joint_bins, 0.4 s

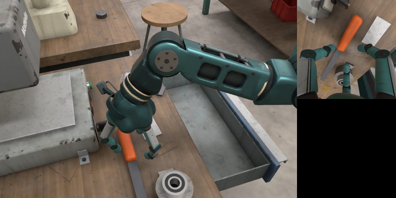R joints -67 36 72 15 -71 157, 267 523 59, 0 0 -100, 0 -100 0, 65, tips 0 -42 153, 35 20 153, -35 20 153. Torso joints 744. Camera -62 574 530, 69 -18 -71, -29 -96 -3

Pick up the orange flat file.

127 125 110 129 149 122 113 128 128 128 128 128 128 128 128 128 128
